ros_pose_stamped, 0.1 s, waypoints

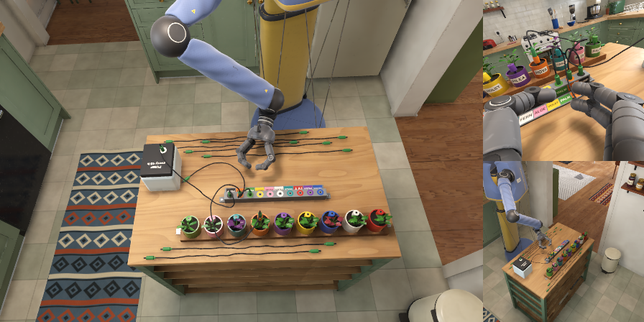R 673 -553 972, 73 -60 -34, -68 -69 -25, 24, tips 0 -23 159, 15 22 160, -15 23 161. Base. Camera 1235 -769 2071, -48 15 -87, 37 93 -4
pose: {position: {x: 0.6732, y: -0.5529, z: 0.9719}, orientation: {x: 0.727, y: -0.377, z: 0.562, w: 0.120}}
gripper: {position: 0.0236}
thumb: {thumb_x: 0.0000, thumb_y: -0.0235, thumb_z: 0.1588}
index: {index_x: 0.0152, index_y: 0.0224, index_z: 0.1601}
middle: {middle_x: -0.0152, middle_y: 0.0229, middle_z: 0.1605}
base: {forward: 0.0000, left: 0.0000, turn_left: 0.000}

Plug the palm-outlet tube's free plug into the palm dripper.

pose: {position: {x: 0.6578, y: -0.5615, z: 0.9712}, orientation: {x: 0.706, y: -0.504, z: 0.494, w: 0.051}}
gripper: {position: 0.0233}
thumb: {thumb_x: 0.0000, thumb_y: -0.0234, thumb_z: 0.1588}
index: {index_x: 0.0152, index_y: 0.0227, index_z: 0.1604}
middle: {middle_x: -0.0152, middle_y: 0.0225, middle_z: 0.1603}
base: {forward: -0.0001, left: 0.0000, turn_left: -0.001}
